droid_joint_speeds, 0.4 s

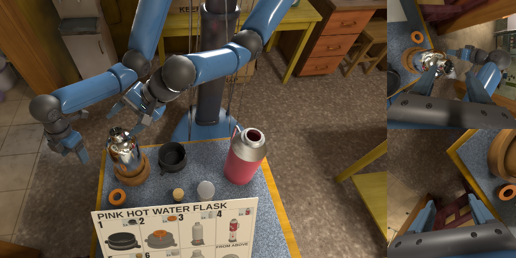R joints 45 27 77 2 -99 -17, 467 -590 112, 9 -5 -99, 46 89 0, 70. L joints -47 48 65 29 -78 -155, 494 -380 311, 0 -70 -71, -42 -65 64, 63. Torso joints 711. Base. Camera 873 -241 797, -57 8 -82, 11 99 2

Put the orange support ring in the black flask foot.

[0.00, 0.00, -0.01, 0.00, 0.00, -1.95, 0.26, 0.00, 0.05, -0.10, 0.05, 0.03, 1.17, 0.33, 0.000, 0.000, 0.000, 0.000]
